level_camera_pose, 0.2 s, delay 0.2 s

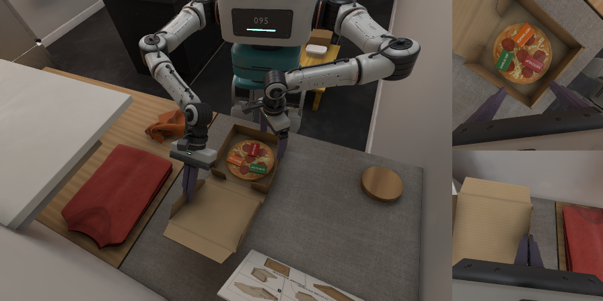R -195 669 316, -26 79 -56, -91 0 42, 3. L 84 702 530, 0 100 1, -35 -1 94, 119. Base. Camera 770, -9 81 58, 99 11 0
R451667329474579444409500542003 L521676383500600501465499594119 B500500500

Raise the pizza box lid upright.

R457657340472575440409500542000 L521677382500600500465500594120
